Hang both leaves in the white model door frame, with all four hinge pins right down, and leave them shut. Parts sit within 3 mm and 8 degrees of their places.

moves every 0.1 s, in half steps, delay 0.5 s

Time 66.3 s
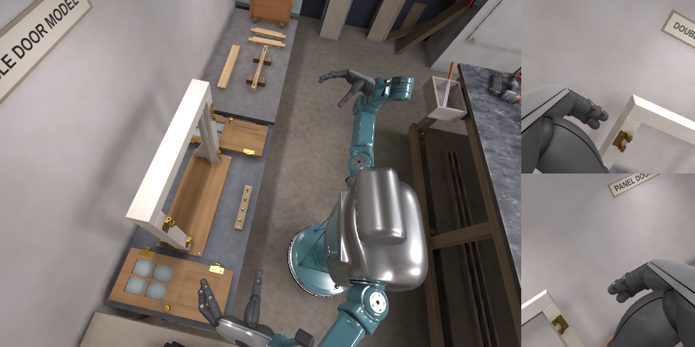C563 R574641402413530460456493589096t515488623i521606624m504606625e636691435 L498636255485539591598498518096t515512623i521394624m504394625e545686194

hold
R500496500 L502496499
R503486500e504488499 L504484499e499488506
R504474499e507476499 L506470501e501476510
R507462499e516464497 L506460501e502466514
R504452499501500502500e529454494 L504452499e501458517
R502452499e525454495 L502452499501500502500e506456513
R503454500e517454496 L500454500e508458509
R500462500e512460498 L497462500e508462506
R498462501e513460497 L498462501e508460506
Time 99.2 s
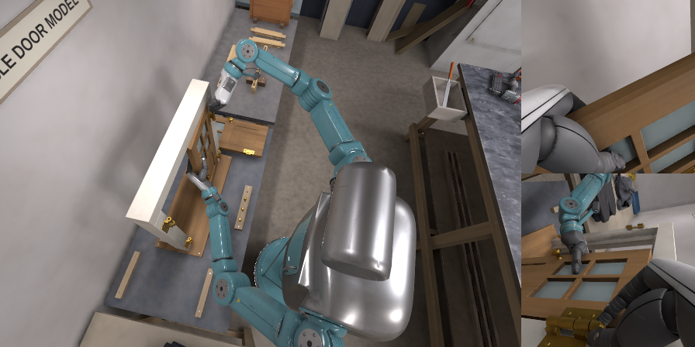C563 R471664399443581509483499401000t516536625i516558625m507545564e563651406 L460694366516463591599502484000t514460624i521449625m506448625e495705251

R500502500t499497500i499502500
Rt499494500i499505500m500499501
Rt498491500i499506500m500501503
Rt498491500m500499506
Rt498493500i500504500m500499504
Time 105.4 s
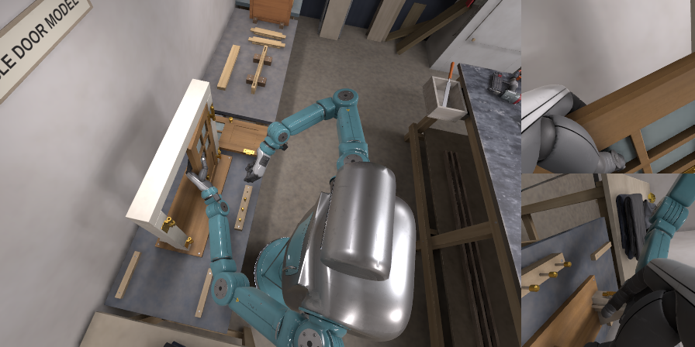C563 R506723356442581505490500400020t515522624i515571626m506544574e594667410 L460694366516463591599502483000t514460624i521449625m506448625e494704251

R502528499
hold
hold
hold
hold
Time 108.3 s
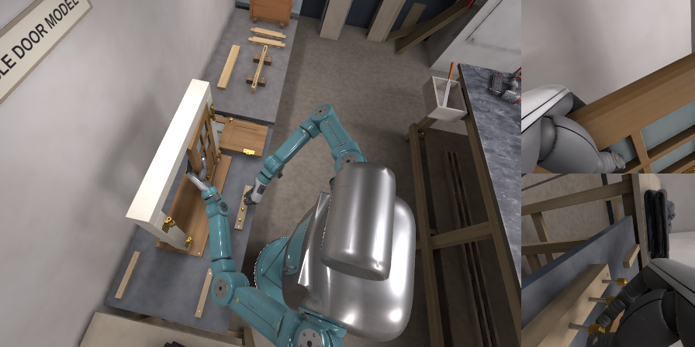C563 R505755344441581506490500401002t515533624i516556626m506544572e583683407 L460694366516463591599502483000t514460624i521449625m506448625e494704251

R502458499
R500452500
R501438504m500500497
R502424514
R494422534
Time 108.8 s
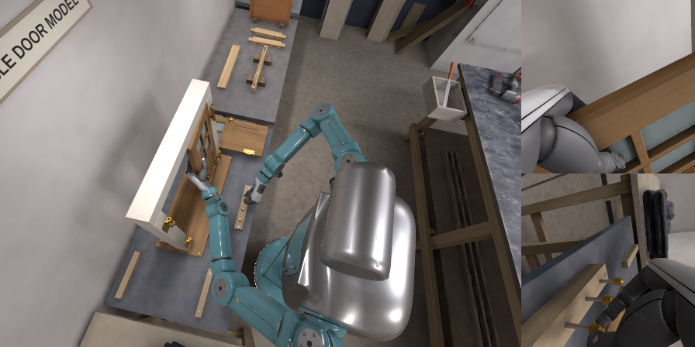C563 R505751344441581506490500401001t515533624i516556626m506544568e583681407 L460694366516463591599502483000t514460624i521449625m506448625e494704251

R482428554501502502500
R471450574
R465472589500504500500
R460482596498504501500
R460482596500504503500
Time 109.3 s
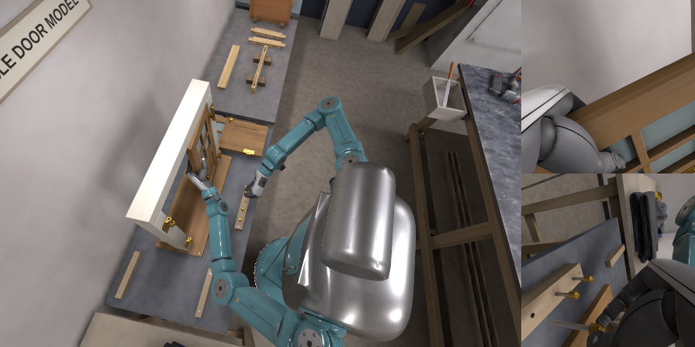C563 R504734348442581506490500401002t515533624i516556626m506544564e588672409 L460694366516463591599502483000t514460624i521449625m506448625e494704251

R460484593
R460484593501504502500
R460484593503504503500
R456486591503504503500
R443494569e442508496
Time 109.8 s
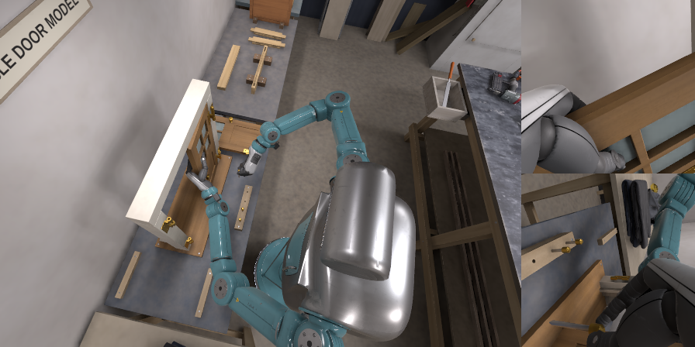C563 R495725371441580508487500401002t515533624i516556626m506544564e590668410 L460694366516463591599502483000t514460624i521449625m506448625e494704251

R431502545e428510492
R438506526
R456506513
R478502505
hold
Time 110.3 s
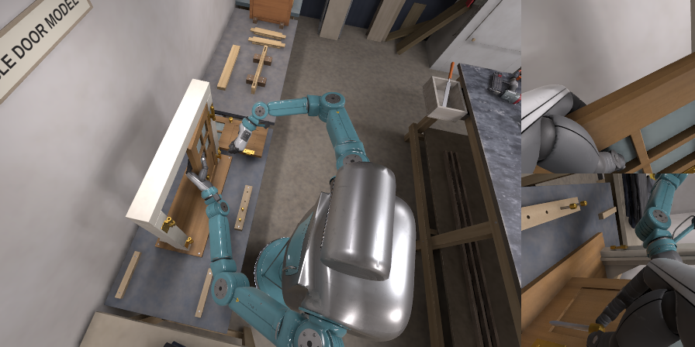C563 R482722394440579509484500401002t515533624i516556626m506544564e581670410 L460694366516463591599502484000t514460624i521449625m506448625e494704251

R500500500500502500500
hold
hold
R503504500501500502500 L503496500
R504508502
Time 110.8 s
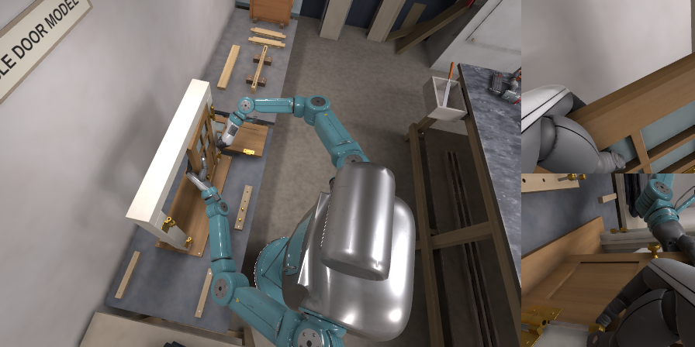C563 R472723398440579510484500401002t515533624i516556626m506544564e571672408 L460694366516463591599502483000t514460624i521449625m506448625e494704251

R503508500501502502500 Le497490505
R502508499
R502508499
R502508499
hold
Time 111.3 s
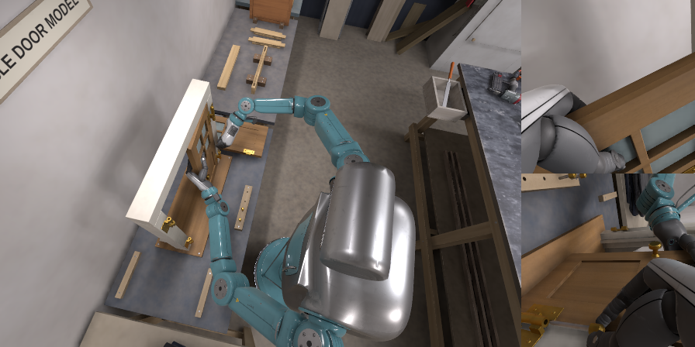C563 R472724398439579510484500401002t515533624i516556626m506544564e571673408 L460694366516463591599502483000t514460624i521449625m506448625e494704251

hold
L503494500
hold
R500500500
R498504501499498498500
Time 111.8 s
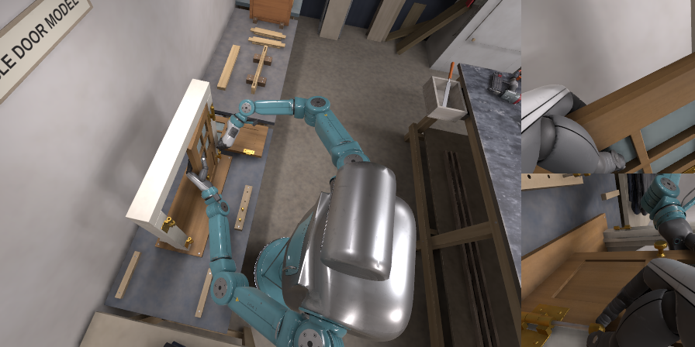C563 R472726398439579511483501402002t515533624i516556626m506544564e571673407 L460694366516463591599502484000t514460624i521449625m506448625e494703252

R497510500499498496500 L501494502504502499500
R497514500498498494500
R497516500499498496500 L502494499503500500500
R499518498500500497500 L502494499
R500520500
R500526500
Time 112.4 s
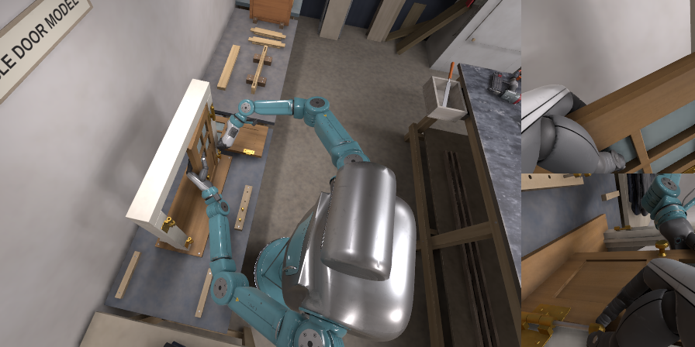C563 R472727399440580510484500401002t515533624i516556626m506544564e570674407 L460694366516462591599502483000t514460624i521449625m506448625e494703252

R500530500
R500530500
R502528499 Le494494502
R500522497 L497496503502504499500
R499516498 L493496504502508499500
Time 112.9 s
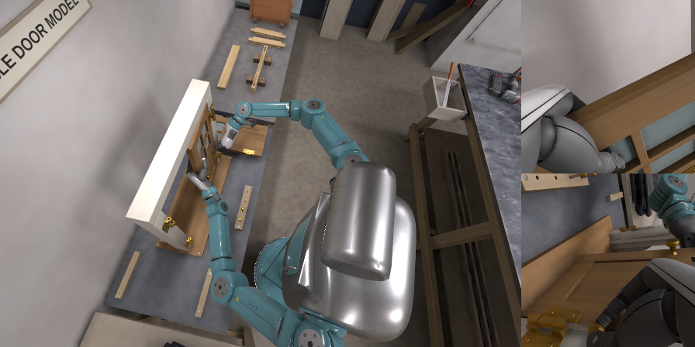C563 R471733399442581510484500401002t516533624i516556626m506544564e568676406 L460694366516462591599502483000t514460624i521449625m506448625e494703252

L490496503503508500500
L491494502503508500500
L494496502
hold
hold
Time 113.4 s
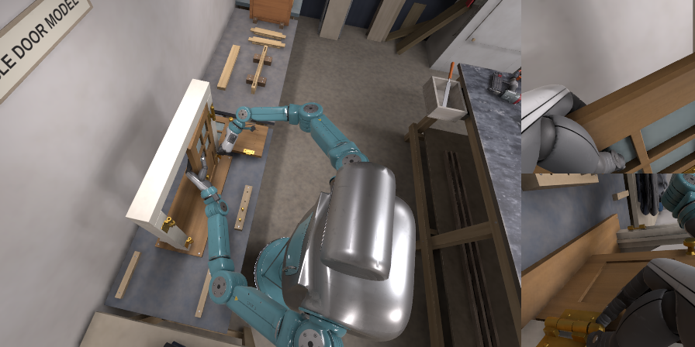C563 R471740399442581510484500401001t516533624i516556626m506544564e567680404 L459694366519462591598501480000t514460624i521449625m506448625e492700252

R500502500t500506498i501494498m500501499 L502498499t507472487i498519491m499510495
Rt500502500i500498500m500501500 Lt502490497i499507498m500503499
Rt500499500i500501500m500499500 Lt500501500i500499500m501500500
Rt500499500i500501500m500499500 Lt500501500m501499500
R500502500t500498500i500502500 Lt501501499i500498499m500498499
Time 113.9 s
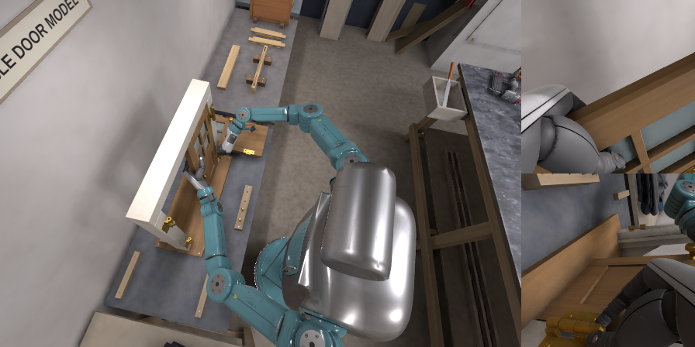C563 R471740399442581510484500401001t516533624i516556626m506544564e566680404 L458694367522462590597502477000t514460624i521449625m506448625e491698253

Rt500497500i500502500 Lt501501499i500498499m500498499
Rt500494500i499507500m500500502 Lt501505500i500493500m500494500
Rt499494500i499508500 Lt501512500i500487500m499489500
Rm500500507 Lt501516501i500484501m499484501
Rm500500505 Lt501511500i500488500
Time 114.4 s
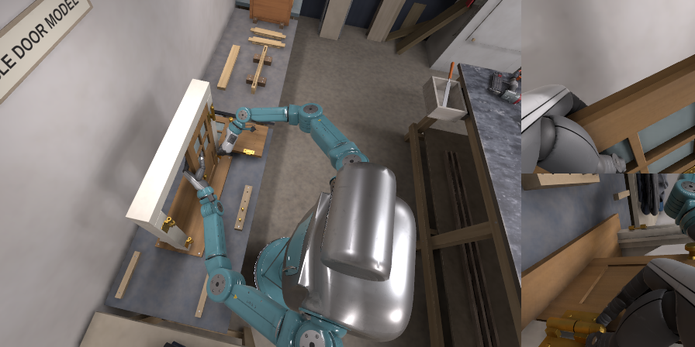C563 R471740398442581510484500401004t516531625i516557626m506544564e566680404 L458693366522461589597502477002t513463624i521446626m506446625e491698253

Rt499498500m500500503 Lm499493500
Rm500500502 Lt500501500
Rm500500502 Lm499499500
Rt499499500m500500502
R500500500500498500500m500500502
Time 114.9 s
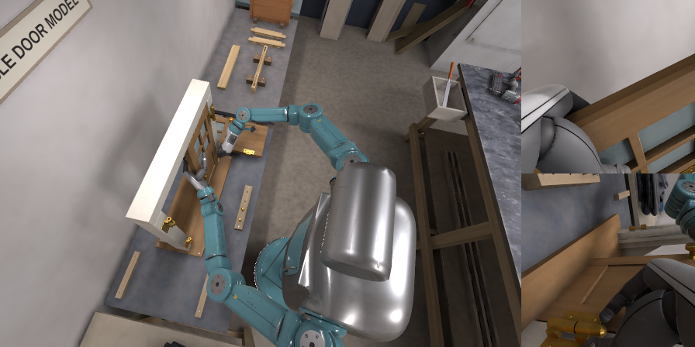C563 R471740398442581510484500401014t516526624i515566626m506544570e566680404 L458694366522461590597502477033t515477624i521430626m505430625e491698253

R500498500500492500500i500499499m500500502
R503494500500488500500t499500500m500500502 L500500497
R513486497498490501500 L497500481494498499500e486502470
R529478494 L491498461487496500500
R546470493t500502500e551472520 L487494443486498502500
R556464490t500503500 L486494436488498502500
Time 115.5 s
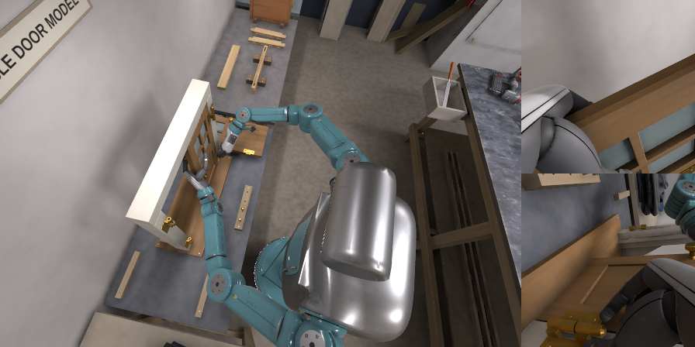C563 R471740398442581509485500401015t515525624i515566626m507543573e566680404 L458694366522461590597502477036t515478624i521428625m504428625e491698253

R565458487 L485496435491498502500
R567456486t500502500 L486500436
R555462488 L490498435497500500500
R539474491 L502498436
R522486495 L537500448e500504440
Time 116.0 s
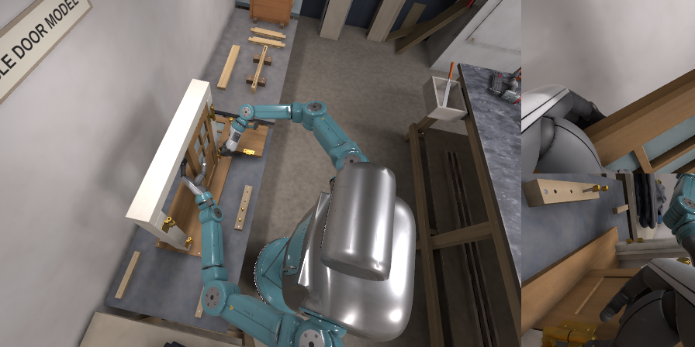C563 R479734397441581506490500400013t515526624i515565625m507543574e575675408 L456694357520469593598500479036t515478624i521428625m504428625e487700239

L572500461e506510451
R500500500 L588500468e511514460
L585500471
L566498476
L547500484
